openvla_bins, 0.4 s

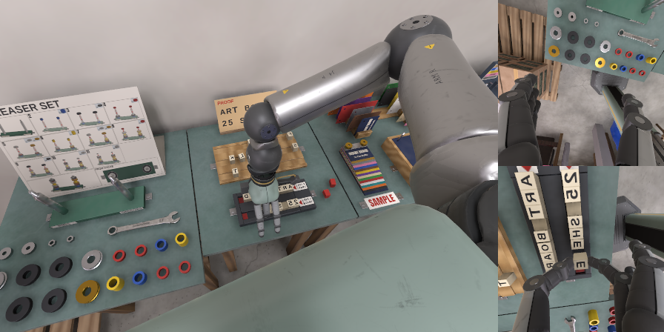R 38 119 674, 2 62 78, 23 76 -61, 17, tips 0 -19 145, 23 79 145, 0 16 146, -23 79 145. L -523 166 293, 0 56 83, 92 -32 22, 126, tips 0 76 145, 23 -74 147, 0 -74 147, -23 -74 147. Base. Head -23 56. Camera 1513, 0 -56 -83

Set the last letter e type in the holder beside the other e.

129 132 136 128 128 128 5 128 128 128 128 128 128 128 128 128 128 128 128 128 128 128 128 128 128 255 128 128 128 128 128 128 128 128 128 128 128 128 128 128 128 128 128
